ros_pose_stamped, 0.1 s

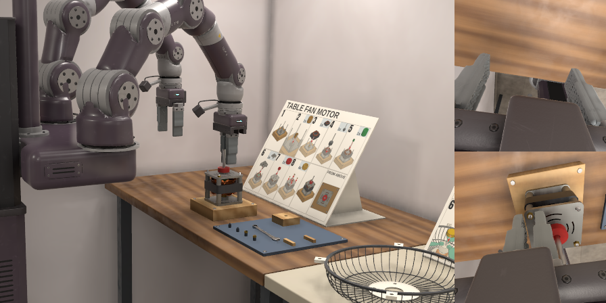R 474 29 128, 0 0 -100, 2 -100 0, 13. L 422 291 172, 0 0 -100, 0 -100 0, 94. Base. Camera -441 -1586 493, 48 86 -18, 87 -49 2
right_pose: {position: {x: 0.4739, y: 0.0295, z: 0.1275}, orientation: {x: 1.000, y: 0.008, z: -0.001, w: 0.000}}
right_gripper: {position: 0.0130}
left_pose: {position: {x: 0.4221, y: 0.2908, z: 0.1717}, orientation: {x: 1.000, y: 0.000, z: 0.001, w: 0.002}}
left_gripper: {position: 0.0940}
base: {forward: 0.0000, left: 0.0000, turn_left: 0.000}

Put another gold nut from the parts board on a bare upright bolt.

right_pose: {position: {x: 0.4794, y: 0.0083, z: 0.1378}, orientation: {x: 1.000, y: 0.008, z: 0.001, w: -0.003}}
right_gripper: {position: 0.0181}
left_pose: {position: {x: 0.4222, y: 0.2906, z: 0.1728}, orientation: {x: 1.000, y: 0.000, z: 0.002, w: 0.001}}
